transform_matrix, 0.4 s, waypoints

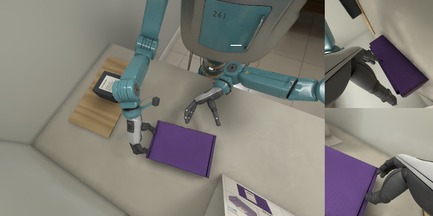R 595 -158 92, 0 37 -93, 100 -2 0, 58, tips 16 10 124, 21 83 125, 4 83 125. L 456 13 91, 94 23 -24, -23 97 4, 96, tips 15 12 123, 21 -106 124, 4 -106 125. Base. Camera 641 -24 657, -31 -22 -93, -35 93 -10
right matrix: 0.020 1.000 0.004 0.595 0.927 -0.020 0.374 -0.158 0.374 -0.004 -0.927 0.092; gripper: 0.058; thumb: 0.016 0.010 0.124; index: 0.021 0.083 0.125; middle: 0.004 0.083 0.125
left matrix: -0.239 -0.226 0.944 0.456 -0.012 0.973 0.230 0.013 -0.971 0.043 -0.235 0.091; gripper: 0.096; thumb: 0.015 0.012 0.123; index: 0.021 -0.106 0.124; middle: 0.004 -0.106 0.125
base: 0.000 0.000 0.000

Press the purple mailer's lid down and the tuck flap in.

right matrix: 0.021 1.000 0.003 0.594 0.928 -0.021 0.371 -0.158 0.371 -0.005 -0.928 0.084; thumb: 0.015 0.011 0.124
left matrix: -0.242 -0.227 0.943 0.475 -0.012 0.973 0.231 0.015 -0.970 0.044 -0.239 0.091; gripper: 0.095; thumb: 0.015 0.013 0.123; middle: 0.004 -0.105 0.125
